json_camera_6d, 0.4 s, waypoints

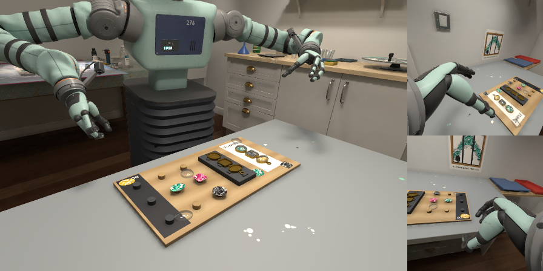R -223 -1 547, 55 74 39, 14 37 -92, 30, tips 13 6 97, 14 61 91, 5 36 63. L 273 -174 693, -69 71 -16, -46 -26 85, 81, tips 13 10 103, 18 -89 104, 3 -89 105. Camera 316, 4 -91 -40
{"right": {"position": [-0.223, -0.001, 0.547], "rotation": [0.825, -0.556, -0.095, 0.145, 0.371, -0.917], "gripper": 0.030, "thumb": [0.013, 0.006, 0.097], "index": [0.014, 0.061, 0.091], "middle": [0.005, 0.036, 0.063]}, "left": {"position": [0.273, -0.174, 0.693], "rotation": [-0.560, -0.659, -0.503, -0.462, -0.255, 0.849], "gripper": 0.081, "thumb": [0.013, 0.010, 0.103], "index": [0.018, -0.089, 0.104], "middle": [0.003, -0.089, 0.105]}}

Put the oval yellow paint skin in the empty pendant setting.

{"right": {"position": [-0.189, 0.041, 0.511], "rotation": [0.944, -0.286, 0.164, 0.270, 0.385, -0.883], "gripper": 0.017, "thumb": [0.014, 0.018, 0.090], "index": [0.014, 0.058, 0.091], "middle": [0.005, 0.036, 0.063]}, "left": {"position": [0.273, -0.174, 0.693], "rotation": [-0.559, -0.660, -0.502, -0.462, -0.255, 0.850], "gripper": 0.081, "thumb": [0.013, 0.010, 0.103], "index": [0.018, -0.089, 0.104], "middle": [0.003, -0.089, 0.105]}}
